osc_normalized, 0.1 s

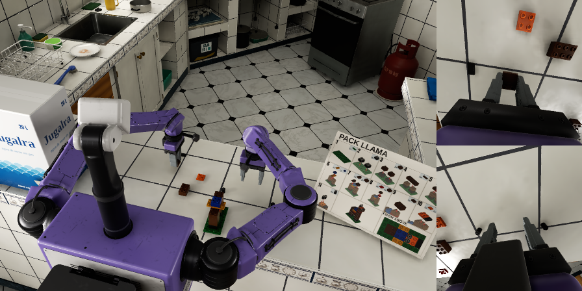R 590 -240 72, 0 0 -100, -1 -100 0, 58. L 621 85 56, 0 0 -100, -100 3 0, 30. Base. Camera -413 -363 1084, 74 19 -65, 26 -96 2

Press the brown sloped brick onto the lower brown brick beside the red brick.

[0.000, 0.000, 0.000, 0.000, 0.000, 0.000, -0.24, -0.067, -0.064, 0.035, -0.001, -0.002, -0.108, 0.99, 0.000, 0.000, 0.000]
